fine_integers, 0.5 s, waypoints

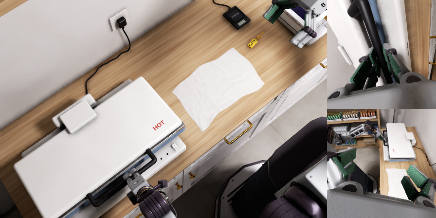R 432 -61 545, -1 79 -62, 94 -20 -28, 112. L 453 493 137, 66 -1 -75, -75 0 -66, 17. Camera 164 512 1377, 32 -20 -93, -61 -79 -4
43182,-6146,54539,-18936,-13313,-6307,11192,45339,49300,13738,-18067,18058,-6837,1730

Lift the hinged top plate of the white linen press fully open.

43086,-6221,54571,-18927,-13313,-6335,11194,47501,49296,25277,-18036,18137,-6778,1395
